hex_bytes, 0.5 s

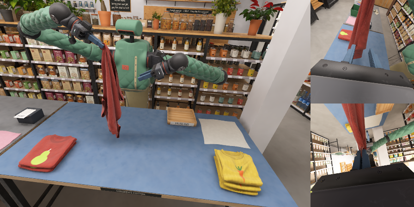R -251 111 748, 82 57 -8, 9 0 100, 3. L -61 259 741, -90 44 8, 9 0 100, 40. Base. Camera 711, 2 49 87, 100 -5 0

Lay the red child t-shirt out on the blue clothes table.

7FD808800800800800F2C4B789C7257FC8FB808A31800800800
